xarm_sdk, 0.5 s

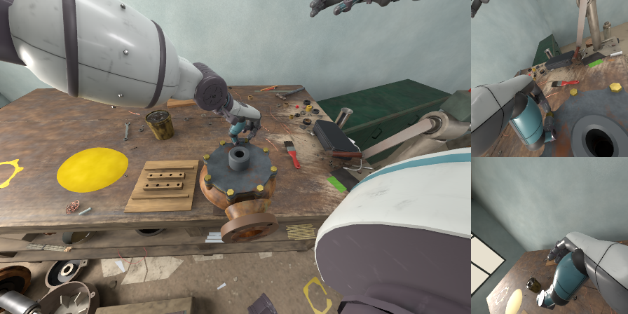R 548 -677 508, 31 87 -38, 94 -34 -2, 84, tips 21 6 153, 30 110 155, 6 110 155. L 512 -339 178, 0 -3 -100, -2 100 -3, 3, tips 25 -39 133, 27 -69 135, 9 -54 84. Base. Head -38 48. Camera 203 -47 557, 52 -42 -74, -62 -78 0
right.set_servo_cartesian([548.0, -676.9, 507.7, -177.2, -67.5, 67.4])
right.set_gripper_position(599)
right.move_thumb(21.0, 5.8, 153.2)
right.move_index(30.2, 109.9, 155.0)
right.move_middle(5.7, 110.2, 154.8)
left.set_servo_cartesian([512.0, -338.8, 177.9, -178.3, 0.1, -178.8])
left.set_gripper_position(20)
left.move_thumb(24.6, -38.5, 133.1)
left.move_index(27.3, -69.2, 135.1)
left.move_middle(9.0, -54.1, 84.0)
base.move(0.0, 0.0, 0.0)
head.move(-38.4, 48.0)

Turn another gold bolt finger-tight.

right.set_servo_cartesian([546.6, -679.2, 507.1, -177.2, -67.6, 67.4])
right.set_gripper_position(597)
right.move_thumb(20.6, 5.7, 153.2)
right.move_index(30.2, 110.1, 154.9)
right.move_middle(5.5, 110.9, 154.8)
left.set_servo_cartesian([510.6, -342.6, 177.1, -178.2, -0.4, -206.2])
left.set_gripper_position(0)
left.move_thumb(26.7, -57.4, 123.6)
left.move_index(30.9, -51.9, 124.5)
left.move_middle(9.0, -55.1, 79.2)
base.move(-0.1, -0.2, 0.0)
